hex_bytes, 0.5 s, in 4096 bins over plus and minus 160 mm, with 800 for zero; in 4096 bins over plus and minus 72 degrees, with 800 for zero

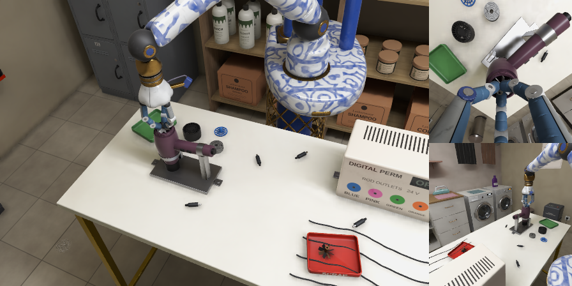R -210 743 820, 0 100 0, -20 0 -98, 4, tips 0 -9 147, 9 2 144, -10 7 146. Base. Camera 935, -6 71 70, 100 9 0

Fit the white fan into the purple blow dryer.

8018048297FE7F992EFFF8008087F27FA8278117E57CF7F7800800800
